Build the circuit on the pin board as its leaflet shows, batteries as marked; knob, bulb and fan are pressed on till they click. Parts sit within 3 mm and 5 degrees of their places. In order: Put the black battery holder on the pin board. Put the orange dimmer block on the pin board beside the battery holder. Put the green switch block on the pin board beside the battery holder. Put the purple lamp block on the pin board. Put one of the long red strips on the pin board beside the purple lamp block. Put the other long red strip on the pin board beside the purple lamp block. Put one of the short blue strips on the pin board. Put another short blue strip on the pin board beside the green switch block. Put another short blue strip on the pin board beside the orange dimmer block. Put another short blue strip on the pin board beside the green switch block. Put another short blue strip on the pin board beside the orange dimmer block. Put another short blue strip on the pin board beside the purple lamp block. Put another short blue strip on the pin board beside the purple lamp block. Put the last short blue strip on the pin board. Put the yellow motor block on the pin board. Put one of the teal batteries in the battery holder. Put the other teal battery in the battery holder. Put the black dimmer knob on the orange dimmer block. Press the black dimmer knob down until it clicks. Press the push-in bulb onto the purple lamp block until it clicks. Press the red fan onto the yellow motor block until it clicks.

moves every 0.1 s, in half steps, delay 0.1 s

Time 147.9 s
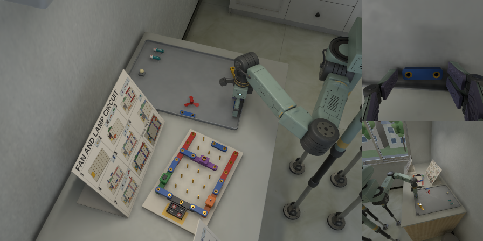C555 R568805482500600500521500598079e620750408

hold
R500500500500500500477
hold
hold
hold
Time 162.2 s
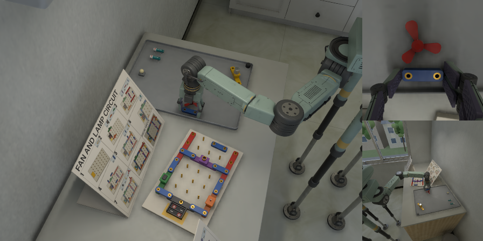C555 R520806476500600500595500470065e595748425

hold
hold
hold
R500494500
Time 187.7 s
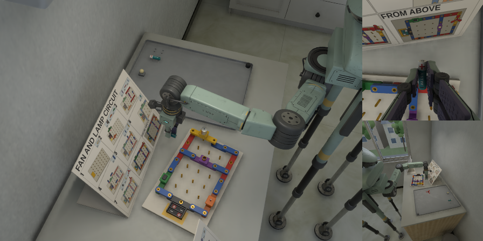C555 R501788433495600502541500591013e589733403

R514498396498504500500
R514500396499504502500
R513500394500504502500
R513498394
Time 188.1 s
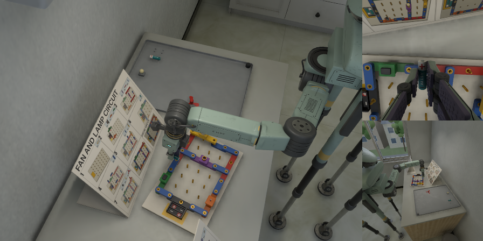C555 R504788410495600503543500590013e597735398

R513498394500502500500
R513500394498504500500
R512504396
R512512398499502502500
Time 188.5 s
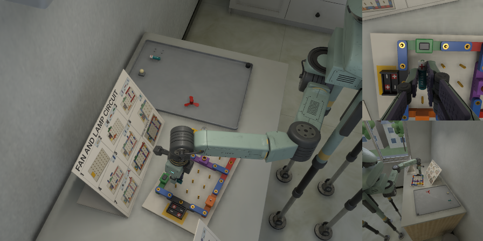C555 R507788387494600504545499589013e599737396

R509532426
R506546455
R500532482
R501512496
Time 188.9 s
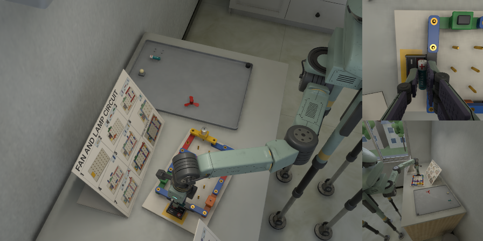C555 R509794370493600504546500589013e599742395

hold
hold
R496504501
R496510501501502498500
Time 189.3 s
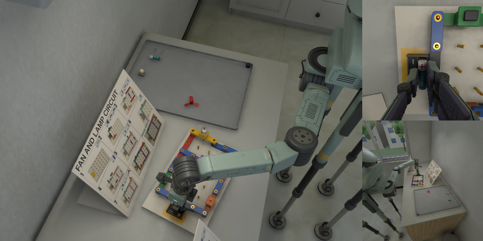C555 R509795370493600503546500589013e599742395

R498514500
R498514500
R500508500
hold
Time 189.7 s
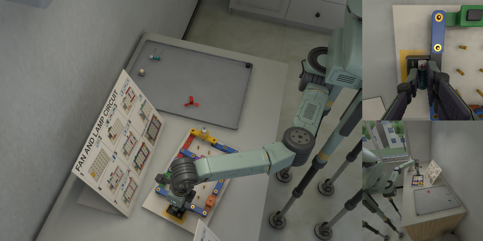C555 R508798370494600504547499588013e597744395

R504500499
R504502499
R502504500
R500506500
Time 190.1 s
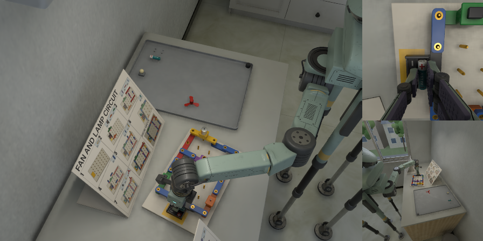C555 R509798370494600504547499588013e598744395

R500506500
hold
hold
R500506500
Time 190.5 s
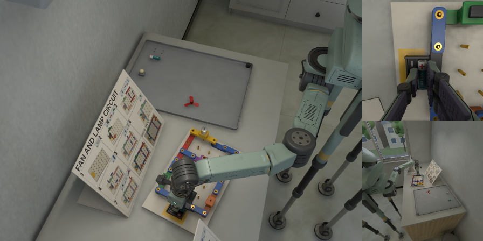C555 R509799370494600504547499588013e598744395

R498510500500500500510
R498510500500500500505
hold
hold
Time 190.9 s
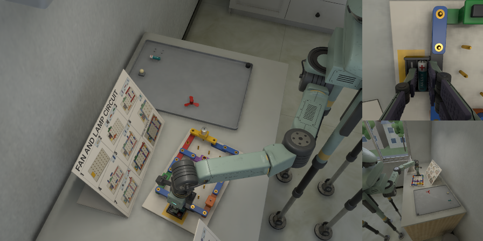C555 R509801370494600504547499588018e598745395

R500500500
R500494500498500499500
R500486500497500495500
R500484500496500493500
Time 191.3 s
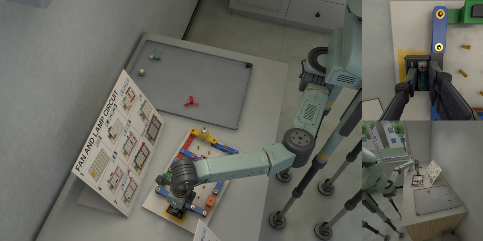C555 R509800370495600503547500588018e598745395

R500488500496498493500
R500494500497500495500
hold
hold
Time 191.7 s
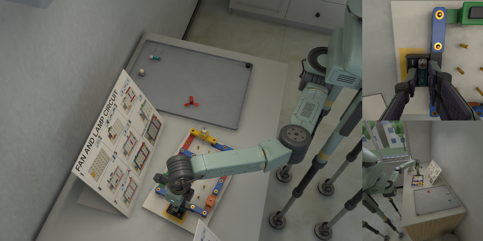C555 R509798370500600500547500588018e595743397

R500500500500500500482
hold
hold
hold
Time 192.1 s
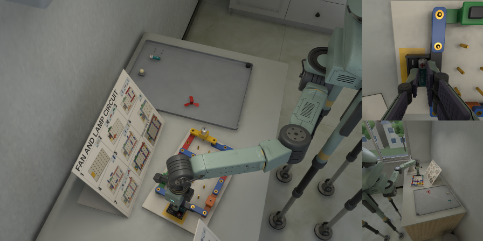C555 R509798370500600500547500588008e595742397

hold
hold
hold
R500506500
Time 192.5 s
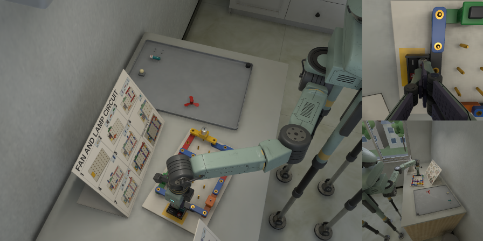C555 R509798370500600500547500588000e595742397

R500512500
R502516500
R502518500
R502522500
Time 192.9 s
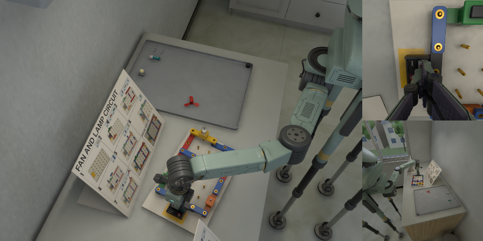C555 R509799370499600500547500588000e595743397

R500524498
hold
hold
R500506498
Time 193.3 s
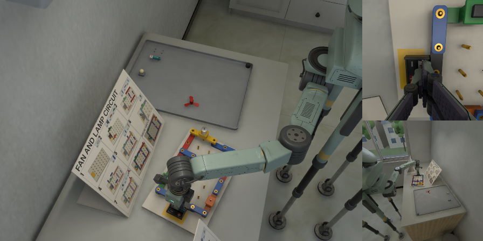C555 R509800370499600500547500588000e595744397

R500488500
R501460506
R501436520500502500500
R499448554500520500500
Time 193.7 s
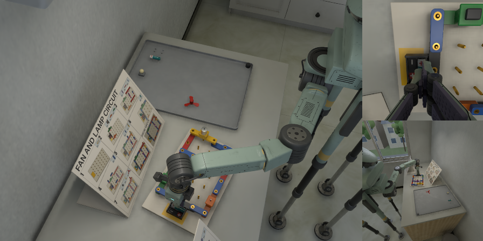C555 R509794371500600500547500588000e595742397

R497476587500538500528
R497492604500548500500
R496498608500550500500
R494502611500552500500
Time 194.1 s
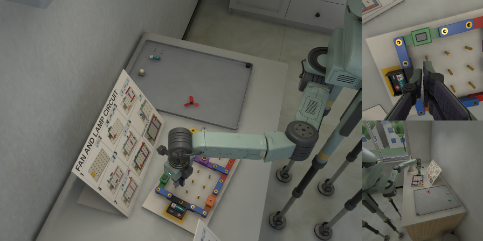C555 R508789389499600500570501572005e598737397

R492502611502552500500
R492502609502552500500
R491502607502550500500
R490502610502552500500
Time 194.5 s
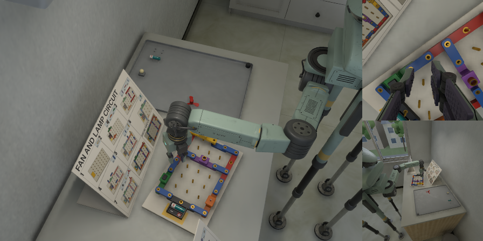C555 R506789413499600500592501540028e596736398

R490502610500552498500
R488502610500552500500
R488500610502552500500
R487500608502550500500
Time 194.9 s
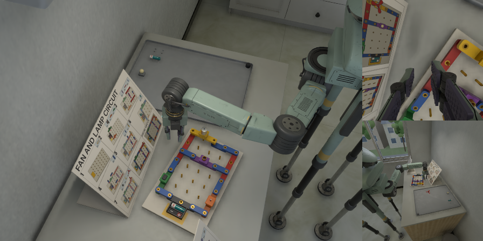C555 R504790437500600500600500502028e589736402

R485502607500550500500
R483502609500552500500
R483502609502552500500
R484502605502550500500
